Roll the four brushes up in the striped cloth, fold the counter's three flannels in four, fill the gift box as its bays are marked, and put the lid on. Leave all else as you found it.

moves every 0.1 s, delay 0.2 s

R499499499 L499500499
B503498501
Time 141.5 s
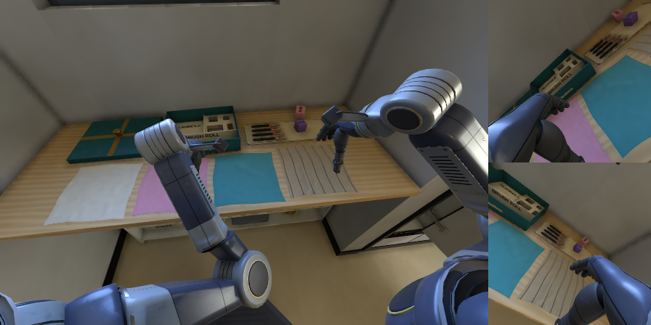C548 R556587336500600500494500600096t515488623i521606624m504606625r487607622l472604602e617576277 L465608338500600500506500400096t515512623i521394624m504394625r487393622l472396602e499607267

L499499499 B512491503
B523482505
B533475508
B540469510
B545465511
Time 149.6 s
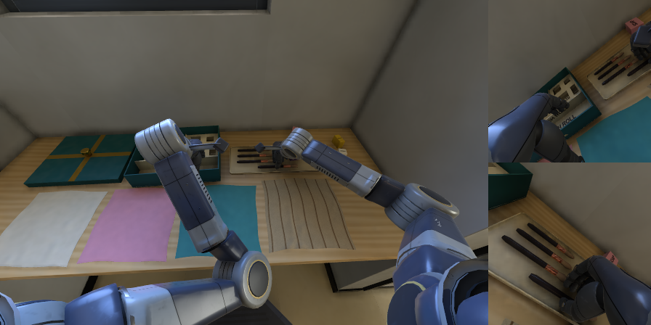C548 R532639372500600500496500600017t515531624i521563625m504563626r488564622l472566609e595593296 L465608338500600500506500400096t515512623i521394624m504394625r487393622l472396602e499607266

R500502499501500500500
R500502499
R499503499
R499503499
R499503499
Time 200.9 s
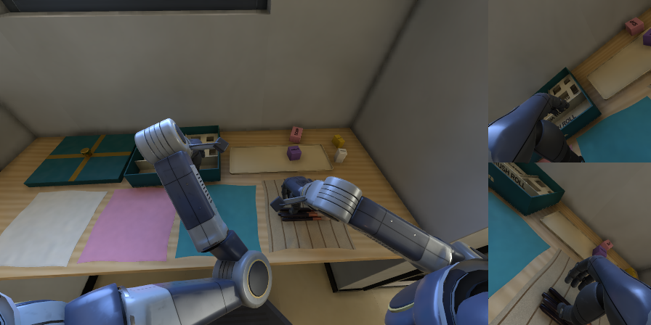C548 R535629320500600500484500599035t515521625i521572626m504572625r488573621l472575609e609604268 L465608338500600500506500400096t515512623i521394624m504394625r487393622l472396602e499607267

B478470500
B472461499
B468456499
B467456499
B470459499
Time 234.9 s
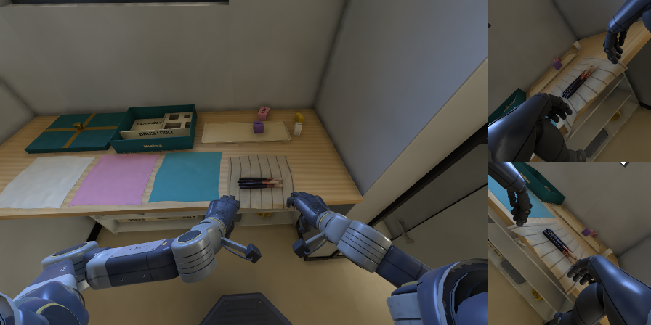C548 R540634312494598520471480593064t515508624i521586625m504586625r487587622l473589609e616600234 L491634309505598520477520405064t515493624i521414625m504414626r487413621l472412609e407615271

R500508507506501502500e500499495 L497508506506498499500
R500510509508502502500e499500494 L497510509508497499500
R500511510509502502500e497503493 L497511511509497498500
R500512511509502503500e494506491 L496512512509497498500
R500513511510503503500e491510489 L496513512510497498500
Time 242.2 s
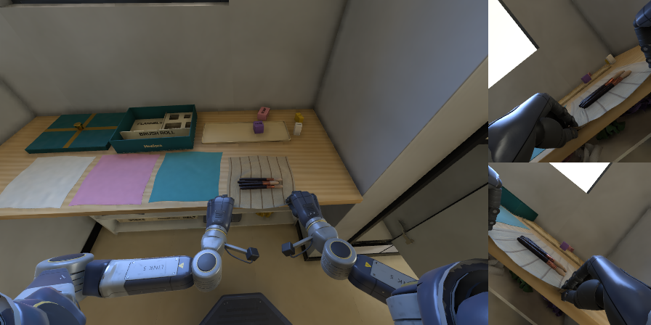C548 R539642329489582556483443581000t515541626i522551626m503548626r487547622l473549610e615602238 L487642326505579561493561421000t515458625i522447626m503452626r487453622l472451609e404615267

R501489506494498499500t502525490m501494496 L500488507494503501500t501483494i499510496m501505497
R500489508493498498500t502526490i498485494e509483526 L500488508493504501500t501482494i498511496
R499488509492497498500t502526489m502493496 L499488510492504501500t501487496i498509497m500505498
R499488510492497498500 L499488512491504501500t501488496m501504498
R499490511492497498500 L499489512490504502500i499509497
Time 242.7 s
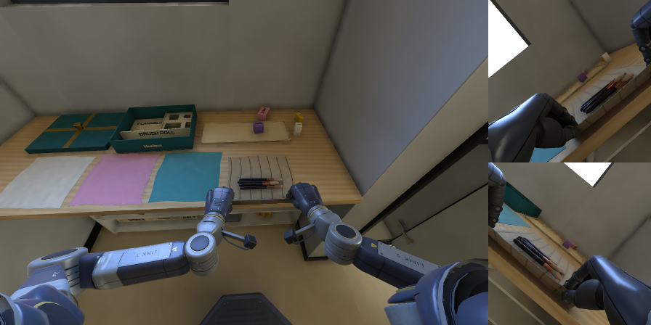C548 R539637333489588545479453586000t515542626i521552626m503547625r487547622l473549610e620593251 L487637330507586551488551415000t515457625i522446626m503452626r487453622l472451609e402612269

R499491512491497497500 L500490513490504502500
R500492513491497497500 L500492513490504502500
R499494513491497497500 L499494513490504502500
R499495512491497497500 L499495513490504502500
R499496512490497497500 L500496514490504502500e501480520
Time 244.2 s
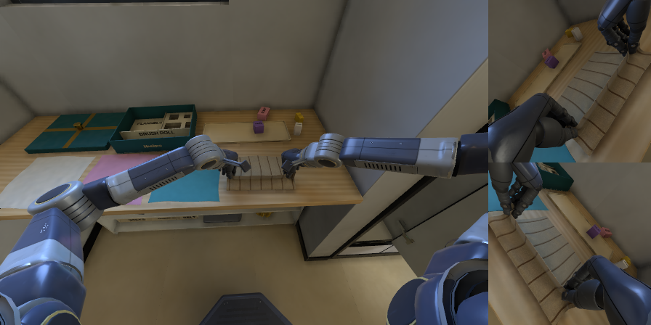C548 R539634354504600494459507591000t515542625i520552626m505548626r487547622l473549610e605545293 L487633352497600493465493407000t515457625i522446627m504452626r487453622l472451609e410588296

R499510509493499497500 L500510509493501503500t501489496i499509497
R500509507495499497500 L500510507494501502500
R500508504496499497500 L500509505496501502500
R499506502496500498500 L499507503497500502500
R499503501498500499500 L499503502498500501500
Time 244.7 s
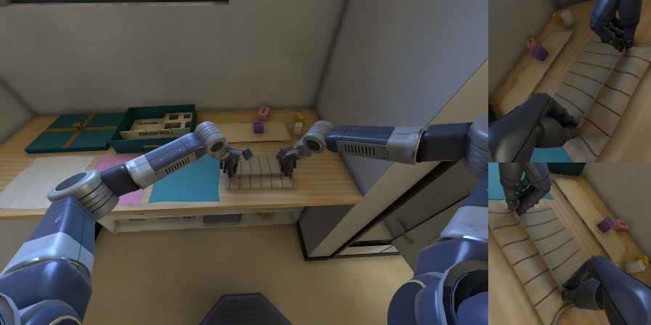C548 R539639359510598481457521588000t515543625i520552626m505548626r487547622l473549610e600549299 L488639357492598480463478410000t516457625i522446627m504451626r487453622l472451609e416587300

R500501500
L499500499
R500500499500500500500
hold
R500499499
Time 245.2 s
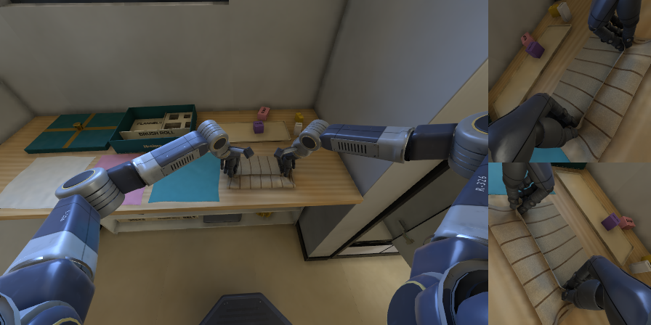C548 R539640359511597478457524587000t515543625i520552626m505548626r487547622l473549610e599551301 L487640358491597477463476411000t516457625i522446627m504451626r487453622l472451609e418587300

hold
hold
hold
hold
hold
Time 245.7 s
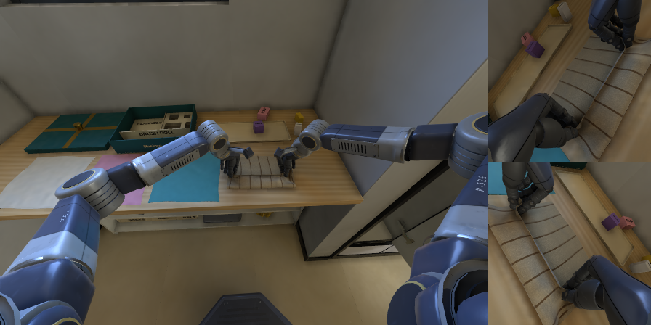C548 R539640359511597478457524587000t515542625i520552626m505548626r487547622l473549610e599551301 L487640358491597477463476410000t516457625i522446627m504451626r487453622l472451609e418587300

hold
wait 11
R500499500t502524491i500485494m500494497r500501500l500501500 L500499499t500490496m500504498l500499500
R500499501t501515495i501491497m499498498r500503500l499503500 L500499500t500494498i498506498m500501499r500498500l500497500
R499499501t500499498i501502499m499507499r501505499l499508500e496499503 L500499501t500504499i499495500m500493499r500493500l499490501
R498499501t499500499i500499500m499504500r500504500l500504500 L500499502t500502499i499500499m500495499r500494500l500495500
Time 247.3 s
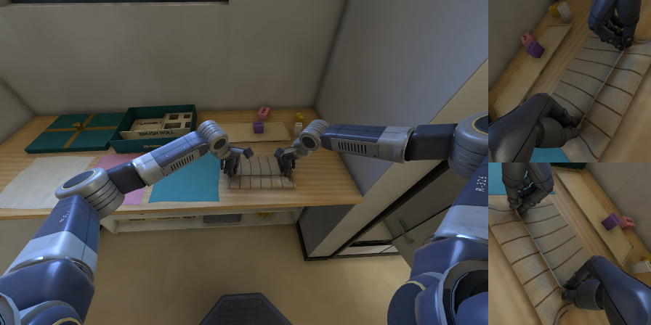C548 R539640360511597478457524587000t515542626i520552626m505548626r487547622l473549610e599551301 L488640358491597477463476410000t516457625i522447627m504452626r487453622l472451609e418587301

R498499502t499491499i499509500m500512500r500510500l500508500 L500499502t500510500i500490500m500488500r501491500l500491500
R498499502t500495499i500504498m500505500r500505500l500504500 L501498502t499505500i500498499m500495500r500496500l501497499
R498498502t500489499i500512499m500510500r500510500l500509500 L502498502t500509500i500493499m500491500r500492500l501491500
R498498502t500497500i500502499m500501500r500504500l500504500 L501498502t500503500i500499499m500498500r500495500l500496500
R498498502t500493500i500506500m500506500r500509500l501507500 L500499502t500506500i500494500m500494500r500492500l500492500
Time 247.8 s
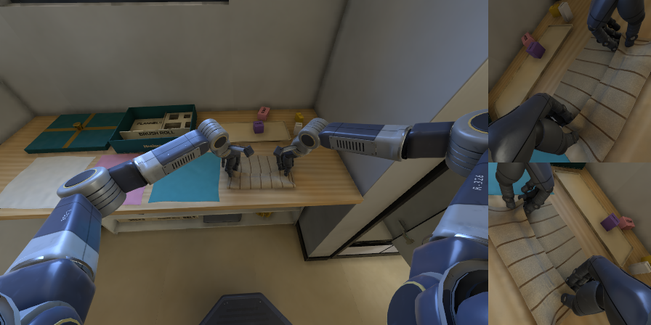C548 R539640361511597478457524587006t515536624i521558625m504558625r488556621l472558610e598551302 L488640360491597477463476410009t515465624i521441626m504441625r488443621l472441609e419587301

R498499501i500503500m500504500l500506500 L500499502i500497500m500497500r500495500l500496500
R499499501t500495500i500504500m500506500r500506500l500506500 Lt500505500i500495500m500495500r500495500l500495500
Rm500503500 L500498500
Ri500501500r500501500 Li500498500
L500499499
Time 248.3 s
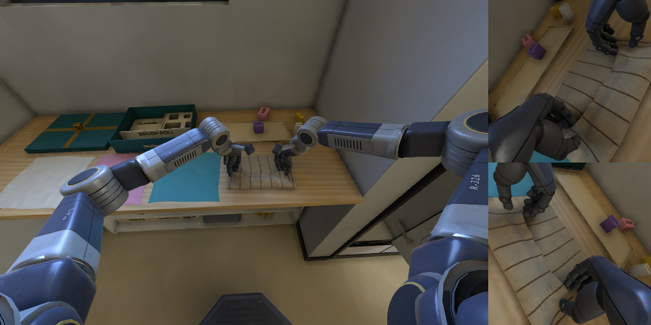C548 R538640363511597478457524587022t515528624i521565625m504566625r488566622l472568610e597551302 L488640361491597477463476410022t515472624i521435625m504435625r487434621l472432609e420586302

R499499499
hold
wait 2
R500496499t500491500i500509500m500509500r500509500l500509500 L499496499t500501500i500499500r500499500l500499500
R500492500t500483500i500517500m500517500r500515500l500517500 L499492500t500503500i500498500m500498500r500497500l500497500e499493502
R499488500t500476500i500524500m500524500r500521500l499523498 L498488501
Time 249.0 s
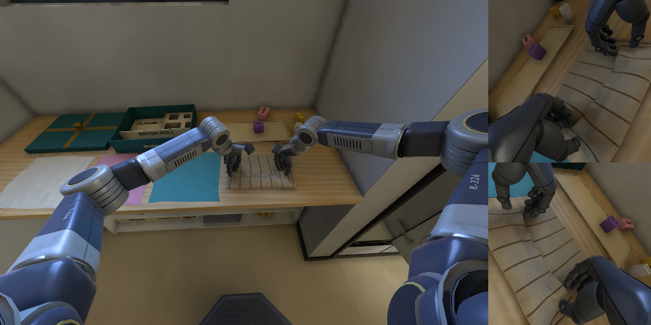C548 R538639363511597478457524587027t515526624i521568625m504568625r488569622l472570610e597551302 L488639362491597477463476410024t515473624i521433625m504433625r488433621l472431609e420586302

R497487499m500517500r500517500l500516498 L496487502i500498500m500498500
R495489497501502500500 L494489504503502498500
R494492496502503501500 L494492505506505496500
R494495495503504501500e497491500 L493495505507507495500
R494497495503505501500 L492496505508507495500
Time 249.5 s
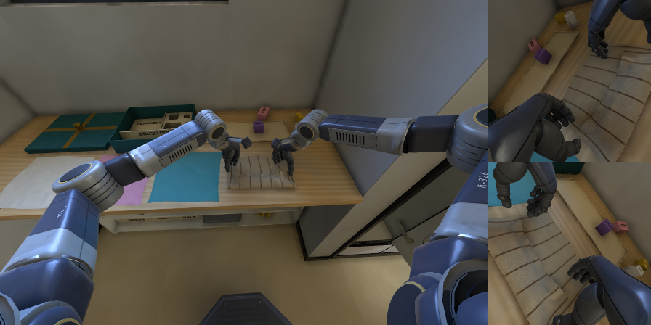C548 R536633362510597480459523588074t515502624i521591625m504591625r488591622l472593608e597547301 L486633364493598482459481411029t515475624i521431625m504431625r488430621l472428609e417584301

R493497495503505501500 L492497505509507495500
R493498495503505501500 L492498506509508494500
R493498495503505501500 L492498507509508494500
R492498494503505501500 L492498507509507494500
R492498494503505501500 L491498507508507495500
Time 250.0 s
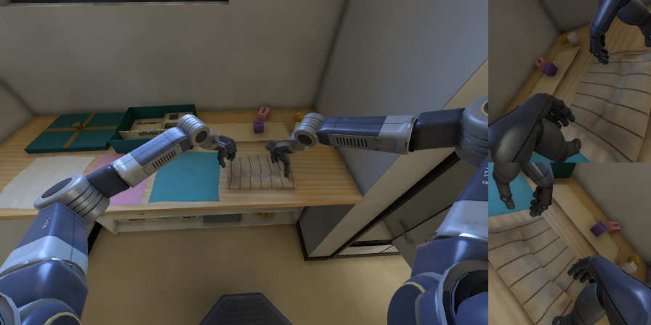C548 R533632361507598484467517593074t515502624i521591625m504591625r488591622l472593608e596543301 L483632368501600497446498416030t515475624i521431625m504431625r488430621l472428609e410588296

R492498494503504501500 L491499507508507495500
R492499495503505501500e494495503 L492500507509508494500
R492500495503505501500e492496504 L492500507509508494500
R490500495502505501500e492499505 L492500507507507493500
R488500495502505500500 L492501507506507493500
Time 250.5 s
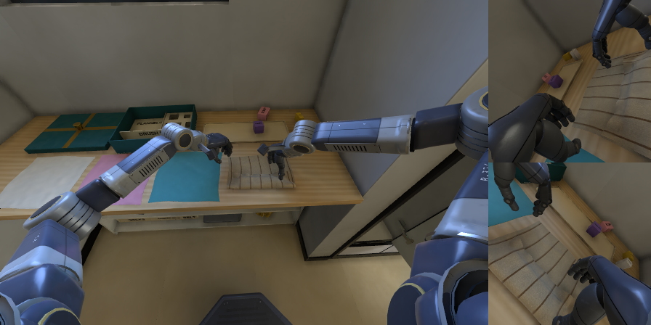C548 R528632358503599490476511597074t515502624i521591625m504591625r488591622l472593608e593540302 L478632374513598514434520427030t515475624i521431625m504431625r488430621l472428609e405595288

R488500495503504500500 L492502508507508493500
R488501495503504500500 L492503508507508492500
R487502495503505500500 L492503508506507492500
R486502495502505501500 L492503508506508492500
R487501496502505501500e487504508 L493504508507508493500
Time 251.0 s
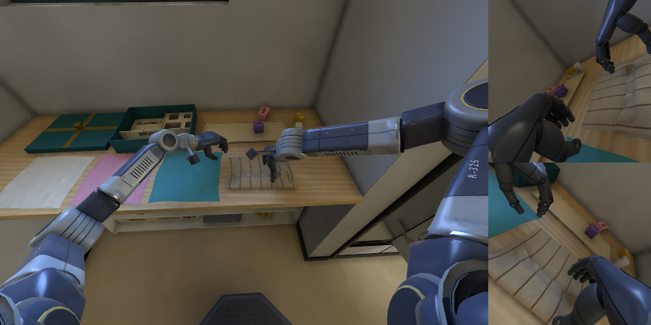C548 R521633356502600495485506599074t515502624i521591625m504591625r488591622l472593608e588541305 L475633379530593523429538440030t515475624i521431625m504431625r488430621l472428609e407603284

R488501496503504500500e486503508 L493504508507507493500
R489501496503504500500e489504507 L493503507506507493500
R490501496502504500500e490505506 L494502506505507494500
R491501497502503500500e492504505 L496502505504505495500
R494500498501502501500 L497501504503503496500
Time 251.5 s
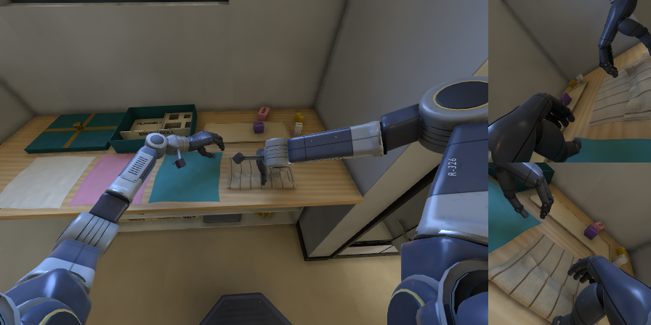C548 R515634355500600499493501600074t515502624i521591625m504591625r488591622l472593608e584542308 L471635383545585527428553454030t515475624i521431625m504431625r488430621l472428609e412607284

R497500498 L498500501502502498500
hold
hold
hold
hold
R501501498
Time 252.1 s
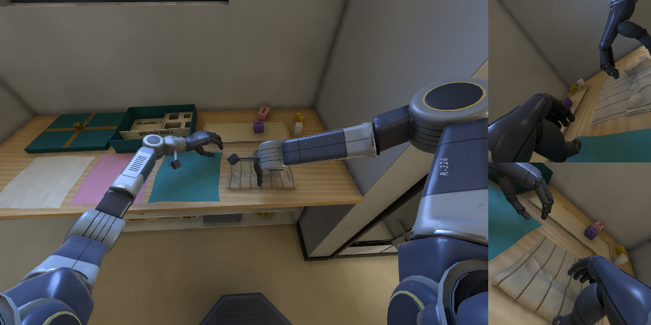C548 R513634354500600500495500600074t515502624i521591625m504591625r488591622l472593608e581544310 L470635385550582528429558460030t515475624i521431625m504431625r488430621l472428609e415607287

R501503497t500501500i500499500
R500504497501500499500
R500505497
R500506496
R501507495t500502500i500499500r500499500l500499500
R501507496m500498500
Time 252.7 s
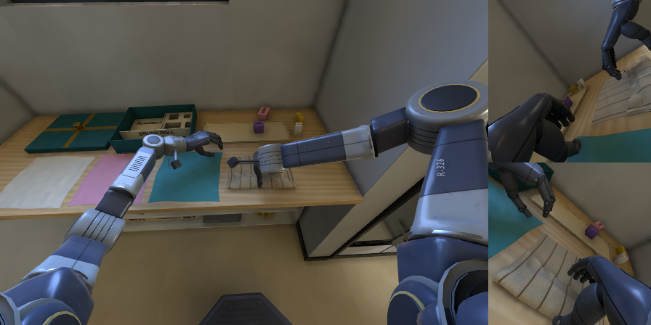C548 R513636353501600500495500600073t515502624i521591625m504591625r488591622l472593608e581545310 L470635385550582528429558459030t515475624i521431625m504431625r488430621l472428609e415607287

R501507497t500503500i500497500m500497500r500497500l500498501
R500507497t500505500i500497500m500498500
R500507497t500502500i500498500m500498500e497504502
Rm500499500e498500501
R500500499t500499500
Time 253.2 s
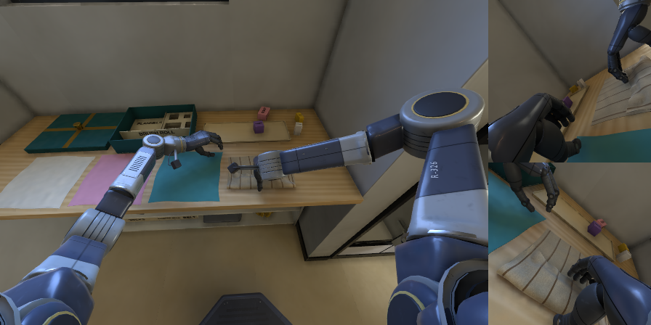C548 R513640352501600500495500600068t515506624i521588625m504589625r488589622l472591608e581548311 L470635385550582528429558459030t515475624i521431625m504431625r488430621l472428609e415607287

hold
Rt500502500i500497500m500497500r500497500l500497500
Rt500505500m500499500
Rt500503500m500497500
Rt500504500i500498500m500499500r500494500l500495500
R500499498i500496500m500496500r500496500l500497500
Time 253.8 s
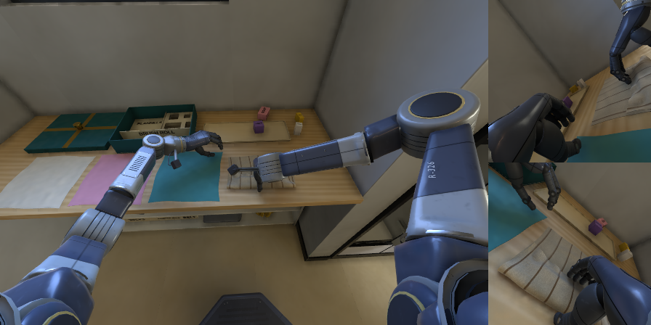C548 R513641351501600500495500600061t515509624i521585625m504586625r488586622l472587609e580548311 L470635385550582528429558459030t515475624i521431625m504431625r488430621l472428609e415607287

Rt500503500i500498500m500499500r500495500l500495500
Rt501508500i500495500m500498500r500496500l500497500
R501500499t500501500i500499500
Rt500505500i500496500m500497500r500496500l500497500
Rt499500500i500499500m500499500r500499500l500498500
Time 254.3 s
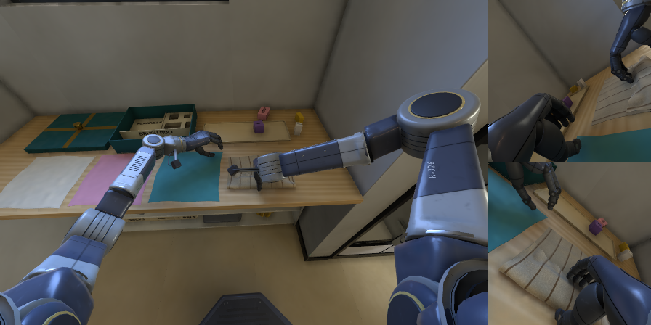C548 R513641351501600500495500600052t515515624i521581625m504583625r488579622l472581609e580548311 L470635385550582528429558459030t515475624i521431625m504431625r488430621l472428609e415607287

R500499500t500505500i500497500m500499500r500498500l500498500
Rt501510499i500495500m500498500r500498500l500498500
R500499501t501512498i500494499m500497499
Rt501511498i500493499m500496499r500497500l500497500
R500500500t500506499m500496499r500496500l500496500
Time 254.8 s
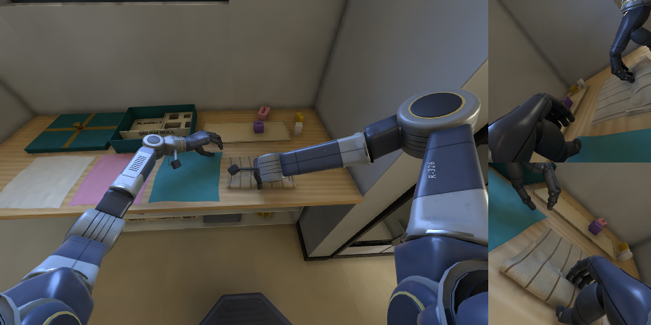C548 R513641351501600500495500600043t515521624i521577625m504581625r488576622l472578609e580548311 L470635385550582528429558459030t515475624i521431625m504431625r488430621l472428609e415607287

Rt500501500i500497500
Rt499499501i500498501m500499501l500497500
Rt499498501r500498500
Ri500499500m500500501l500498500
Ri500498500m500498500r500498500l500498500
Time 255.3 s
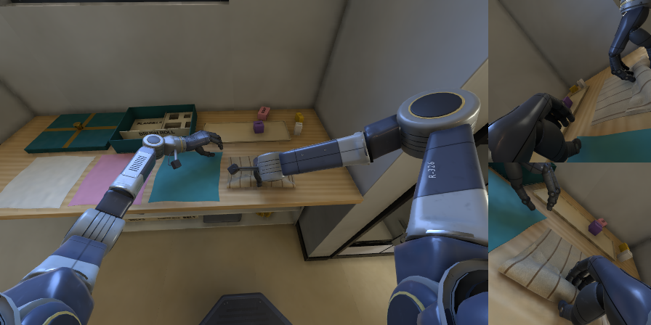C548 R513641352501600500495500600036t515524624i521573625m504577625r488572622l472574609e580548311 L470635385550582528429558459030t515475624i521431625m504431625r488430621l472428609e415607287

Rr500498500
Ri500499500m500499500
Rt500501500m500499500r500499500l501500500
R501501500t500500501i500499500m500496500r500501500l501502500
R500501501t500503500i500497500m500499500r500498500l500498500
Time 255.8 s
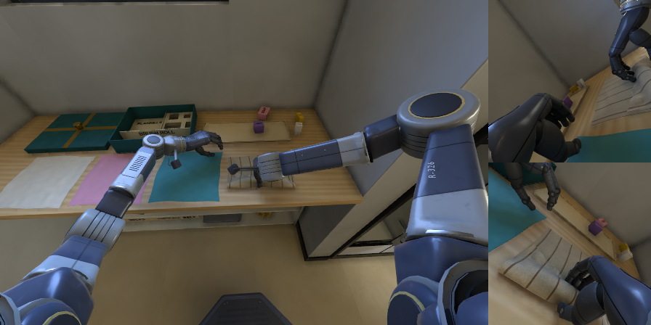C548 R513641352501600500495500600037t515522624i521573626m504575625r488570622l472572609e580548311 L470635385550582528429558459030t515475624i521431625m504431625r488430621l472428609e415607287

R500501501t501509498i500494499m500498499r500497500
R500501501t501514497i500492498m500498499r500496500l500496500
Rt501514497
R501502501t501510498i500494499m500499500
R501503501t500506499i500496499 L501499500
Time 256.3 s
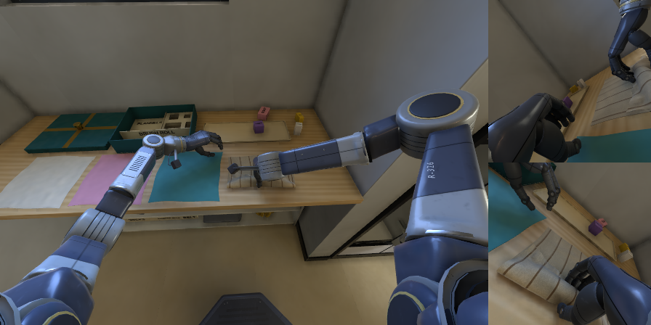C548 R513641353501600501495499600033t515523624i521571625m504572624r488569622l472569609e580548312 L470635385550582528429558459030t515475624i521431625m504431625r488430621l472428609e415607287

Ri500496500
R501504501
hold
hold
hold
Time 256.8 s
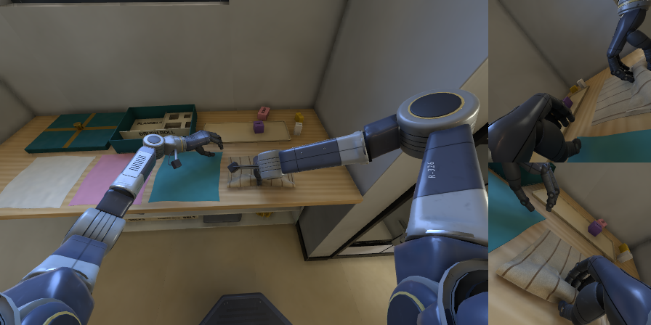C548 R513641354501600500495500600031t515525624i521570625m504572625r488568622l473568609e580548312 L470635386550582528429558459030t515475624i521431625m504431625r488430621l472428609e415607287

hold
hold
R501502500t501505499i500497499m500501500l500501500
Rt500501500i500500499m500502500r500503500l500504500
R501502499t500495501i500504500m500503501r500507500l500508500
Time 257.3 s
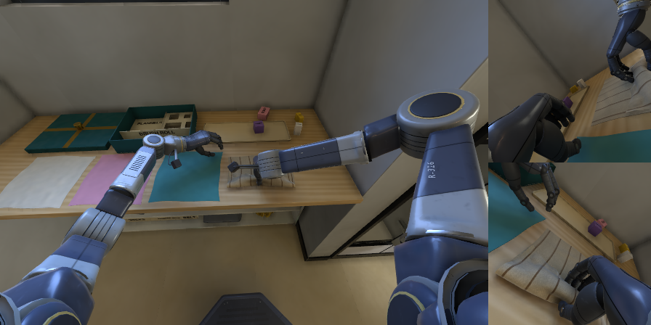C548 R513641354501600500495500600031t515525624i521570625m504572625r488568622l473568609e580548312 L470635386550582528429558459030t515475624i521431625m504431625r488430621l472428609e415607287

Rt500494501i500505500m500503501r500508500l500508500
R500501499t500494501i500505501
Rt500496500i500502500
Rt500499500l500501500
hold
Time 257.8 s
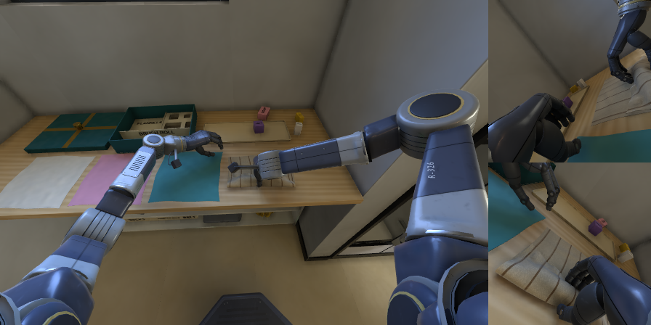C548 R513641353501600500495500600042t515519625i521576626m504575626r488575622l472577609e580549311 L470635385550582528429558459030t515475624i521431625m504431625r488430621l472428609e415607287

hold
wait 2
R501501499500501501500
hold
R500501499
hold
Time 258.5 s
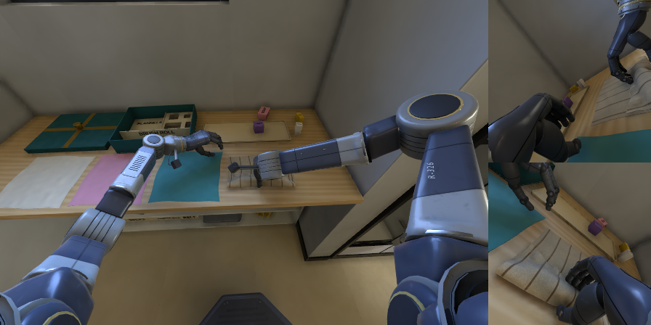C548 R513641353500600500496500600042t515518624i521575625m504575626r488576622l472578609e580549311 L470635385550582528429558459030t515475624i521431625m504431625r488430621l472428609e415607287

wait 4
R500501499
hold
Rm500501500
hold
hold
Rt500503500m500499500r500494499l500494500
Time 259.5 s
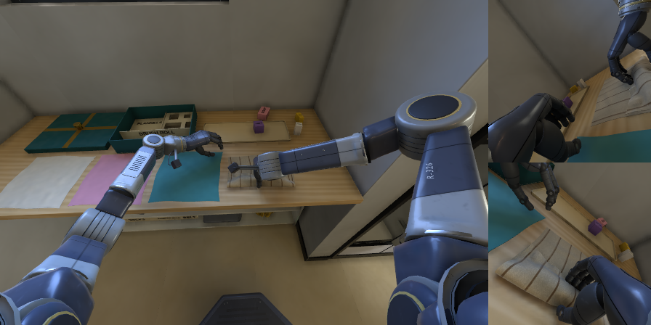C548 R513642354500600501496499600042t515518624i521575625m504575625r488576622l472578609e580549312 L470635385550582528429558459030t515475624i521431625m504431625r488430621l472428609e415607287

Rt501507499i500497500
Rt501512498i500495499m500497499
Rt501512498i500494500r500498500
Ri500494499m500497499r500498500l500499500
Rt500510498m500497500
Rr500497500l500499500
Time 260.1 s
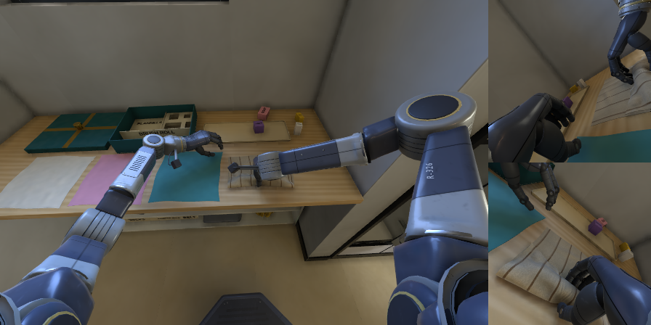C548 R513642354500600501496499600036t516523624i521574625m504573624r488571621l472572609e580549312 L470635385550582528429558459030t515475624i521431625m504431625r488430621l472428609e415607287

Rl500499500
Rt500504500i500497500m500499500
Rl500499500
hold
Rt500506499i500496500m500498500l500499500
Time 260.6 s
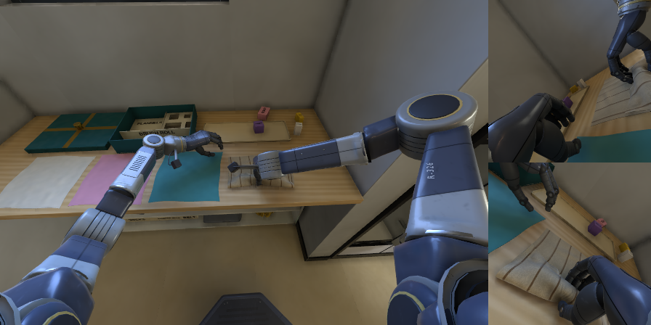C548 R513641354500600501496499600034t516524624i521573625m504572625r488569622l472571609e580549312 L470635385550582528429558459030t515475624i521431625m504431625r488430621l472428609e415607287

R501501499t500507499i500495500m500498500r500498500l500499500
Rt500507499i500496500m500497500r500498500l500498500
Rt500507499i500495499m500497500r500497500l500498500
Rt500508499i500494499m500496500r500497500l500497500
Rt500508498
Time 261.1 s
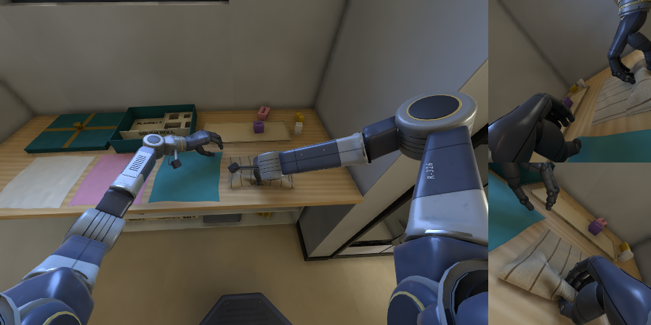C548 R513642354500600501496499600026t516529623i521570625m504570625r488567622l472569609e580549312 L470635385550582528429558459030t515475624i521431625m504431625r488430621l472428609e415607287

Ri500494499r500497500l500498500
Rt500509498i500494499m500496499r500497500l500498500
hold
Rt500506499m500497500
Rt499503499i500496499m500498500r500498500
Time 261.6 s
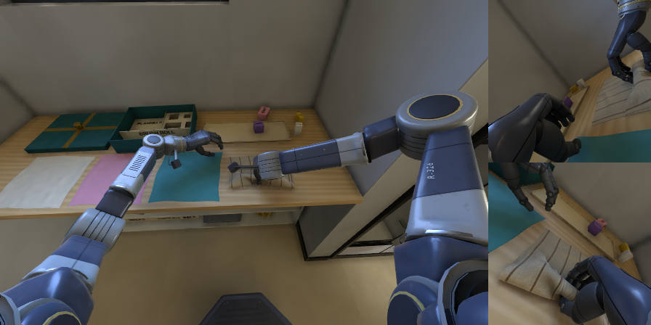C548 R513641354500600501496499600023t516530623i521568625m504568625r487565622l472566609e580549312 L470635385550582528429558459030t515475624i521431625m504431625r488430621l472428609e415607287

Rl500499500
Rt499504499
hold
hold
R501502499497500500500
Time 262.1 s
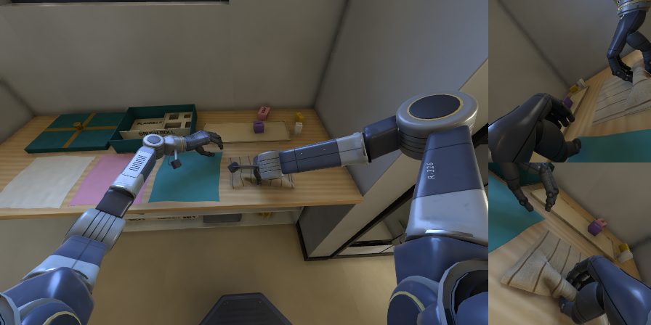C548 R513641354500600501496499600022t516530623i521567625m504567625r487564622l472564609e580549312 L470635385550582528429558459030t515475624i521431625m504431625r488430621l472428609e415607287

R501500499495499500500
R501499500494499500500
R501497501492500499500e497492500
R501495502490499499500
R500494502490499500500i500497500
